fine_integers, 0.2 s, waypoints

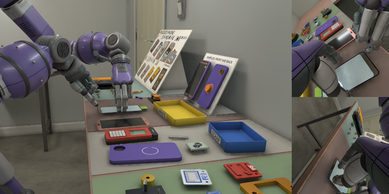R 334 -18 47, 57 -7 -82, 7 100 -4, 10, tips 15 29 125, 15 64 125, 6 44 74, -10 41 66. L 419 0 25, 0 -1 -100, 4 100 -1, 80, tips 15 0 124, 24 -95 126, 6 -94 125, -10 -40 66. Base. Camera 262 -834 268, 28 93 -25, 96 -28 1
33403,-1806,4699,718,25278,-809,981,1476,2917,12492,1521,6411,12548,604,4386,7421,-1033,4055,6619,41930,-12,2522,617,31405,-112,8002,1495,47,12422,2372,-9469,12554,603,-9439,12530,-990,-4024,6593,0,0,0

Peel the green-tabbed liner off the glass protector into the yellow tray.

33405,-1810,4693,717,25285,-811,1014,1461,2922,12494,1475,6484,12561,597,4371,7414,-1032,4055,6629,41871,71,2022,623,31412,-103,8067,1505,115,12405,2367,-9476,12550,679,-9462,12529,-989,-4025,6624,-4,9,0
